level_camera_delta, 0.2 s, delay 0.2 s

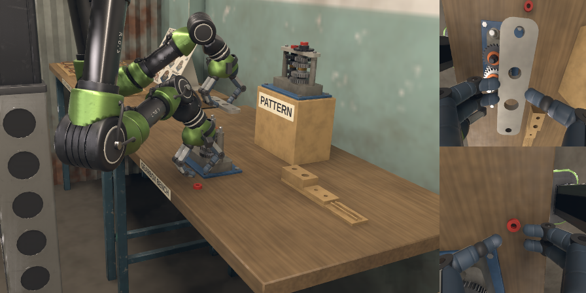R -41 491 1203, 0 100 0, -89 0 -45, 27, tips 0 -23 129, 12 22 130, -12 21 130. L 18 352 1397, 0 100 -1, 89 0 45, 32, tips 0 25 128, 12 -24 129, -12 -24 130. Base. Camera 529, 1 32 95, 100 -3 0

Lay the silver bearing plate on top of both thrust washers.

R500509500500500500501t500500500i500500500m500501500 L475509488500500499485t500486494i500513494m500512495 B500500500
